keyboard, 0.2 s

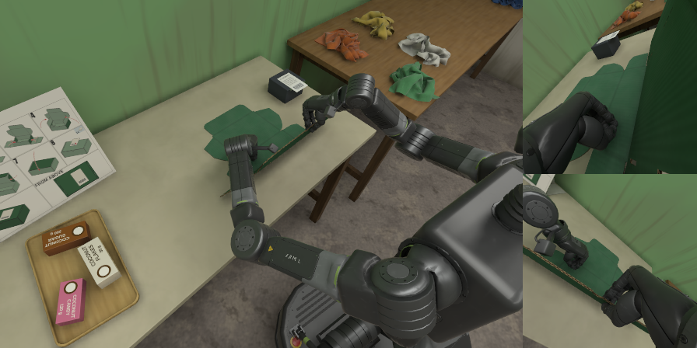R 220 672 717, 0 100 0, -73 0 68, 0, tips 15 33 122, 21 46 124, 4 47 124, -12 46 120, -28 49 109. L 54 848 723, 18 98 9, -7 10 -99, 0, tips 15 -41 121, 21 -49 125, 4 -44 121, -12 -46 119, -28 -53 109. Base. Camera 1644, 8 79 61, 100 -10 0

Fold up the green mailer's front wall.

L> r2 s1
